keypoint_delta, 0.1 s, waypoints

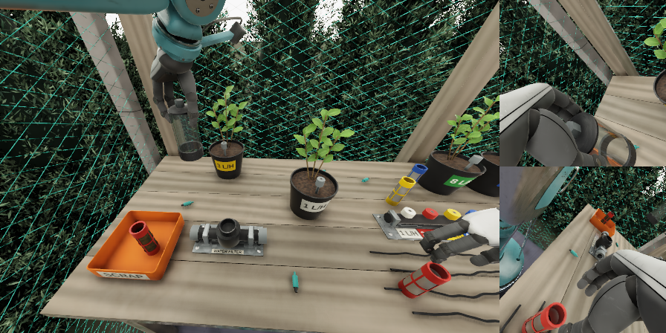R 378 316 138, 0 100 0, -99 0 15, 54, tips 15 12 125, 21 82 126, 4 82 125. L -147 139 353, 0 100 0, 84 0 -55, 47, tips 15 -15 124, 21 -78 125, 4 -76 125. Base. Camera 480, 0 61 79, 100 0 0

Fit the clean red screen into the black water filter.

R500529497494500502506500502t500505500i500497500m500498500 L501500500488500508511500493t502475495i499516497m500507498 B500500500
